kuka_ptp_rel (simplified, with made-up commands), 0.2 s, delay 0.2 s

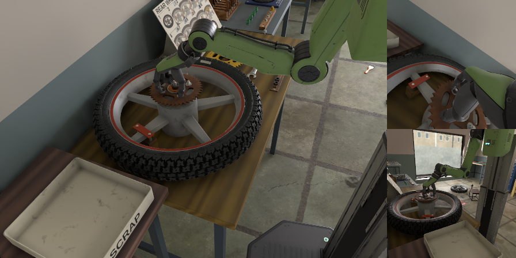R joints 10 5 99 -71 13, 545 -195 179, 2 5 -100, 98 -20 1, 37, tips 17 12 125, 17 84 126, 7 43 74, -10 40 66. Torso joints 896. Base. Camera 273 549 777, 19 -69 -70, -98 -21 -6

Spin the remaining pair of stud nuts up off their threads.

PTP_REL {A1 -0.39, A2 0.77, A3 0.58, A4 -0.26, A5 -0.47}
GRIP(30.1)
SET_thumb({thumb_x 1.0, thumb_y 2.2, thumb_z -0.5})
SET_index({index_x -0.3, index_y 3.9, index_z 0.1})
SET_base({forward -0.3, left 0.0, turn_left -0.05})
